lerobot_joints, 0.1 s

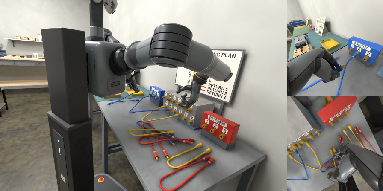R joints 96 145 -115 121 -62 79 -97, 303 -370 1056, 10 86 -49, -6 -49 -87, 48, tips 17 14 123, 26 79 124, 6 79 125, -13 40 67. L joints 110 47 -111 128 -127 76 -10, 457 60 971, 34 -33 -88, -68 -74 1, 9, tips 15 -32 123, 24 -58 125, 6 -57 125, -14 -42 57. Torso joints 685. Base. Camera -397 -628 1279, 77 56 -30, 60 -80 8
{"right_j1.pos": 95.9, "right_j2.pos": 145.2, "right_j3.pos": -114.7, "right_j4.pos": 120.9, "right_j5.pos": -62.4, "right_j6.pos": 79.1, "right_j7.pos": -96.9, "right_grip.pos": 50, "right_thumb_x.pos": 17.0, "right_thumb_y.pos": 14.4, "right_thumb_z.pos": 123.3, "right_index_x.pos": 26.5, "right_index_y.pos": 78.8, "right_index_z.pos": 124.4, "right_middle_x.pos": 5.6, "right_middle_y.pos": 78.6, "right_middle_z.pos": 124.6, "right_ring_x.pos": -13.1, "right_ring_y.pos": 40.1, "right_ring_z.pos": 66.5, "left_j1.pos": 110.0, "left_j2.pos": 47.4, "left_j3.pos": -111.1, "left_j4.pos": 127.8, "left_j5.pos": -126.9, "left_j6.pos": 76.4, "left_j7.pos": -9.9, "left_grip.pos": 9, "left_thumb_x.pos": 15.2, "left_thumb_y.pos": -32.2, "left_thumb_z.pos": 123.5, "left_index_x.pos": 24.5, "left_index_y.pos": -57.9, "left_index_z.pos": 125.4, "left_middle_x.pos": 5.6, "left_middle_y.pos": -57.2, "left_middle_z.pos": 124.7, "left_ring_x.pos": -13.5, "left_ring_y.pos": -42.5, "left_ring_z.pos": 56.6, "t1.pos": 685.0, "forward.pos": 0.0, "left.pos": 0.0, "turn_left.pos": 0.0}

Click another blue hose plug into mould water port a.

{"right_j1.pos": 95.9, "right_j2.pos": 145.3, "right_j3.pos": -114.7, "right_j4.pos": 120.9, "right_j5.pos": -62.4, "right_j6.pos": 79.1, "right_j7.pos": -96.9, "right_grip.pos": 50, "right_thumb_x.pos": 17.1, "right_thumb_y.pos": 14.2, "right_thumb_z.pos": 123.3, "right_index_x.pos": 26.1, "right_index_y.pos": 79.0, "right_index_z.pos": 124.4, "right_middle_x.pos": 5.6, "right_middle_y.pos": 78.6, "right_middle_z.pos": 124.5, "right_ring_x.pos": -13.2, "right_ring_y.pos": 40.1, "right_ring_z.pos": 66.3, "left_j1.pos": 108.8, "left_j2.pos": 38.8, "left_j3.pos": -105.2, "left_j4.pos": 124.2, "left_j5.pos": -122.5, "left_j6.pos": 82.3, "left_j7.pos": -4.7, "left_grip.pos": 0, "left_thumb_x.pos": 20.9, "left_thumb_y.pos": -67.5, "left_thumb_z.pos": 107.5, "left_index_x.pos": 22.5, "left_index_y.pos": -38.4, "left_index_z.pos": 116.9, "left_middle_x.pos": 5.6, "left_middle_y.pos": -40.9, "left_middle_z.pos": 115.7, "left_ring_x.pos": -13.4, "left_ring_y.pos": -42.5, "left_ring_z.pos": 56.5, "t1.pos": 685.0, "forward.pos": 0.0, "left.pos": 0.0, "turn_left.pos": 0.0}
